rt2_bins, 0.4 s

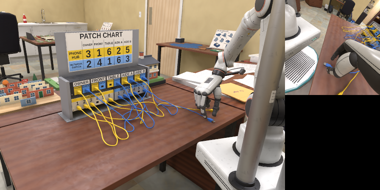R 373 8 40, -19 -5 -98, -18 98 -2, 19, tips 21 38 176, 22 95 178, 9 62 105, -14 57 94, -30 55 84. Base. Camera -485 611 508, 90 -26 -36, -27 -96 2

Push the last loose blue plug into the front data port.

0 128 129 121 126 129 129 225 128 128 128 128 128 128 127 128 129 128 128 129 128 128 129 128 128 128
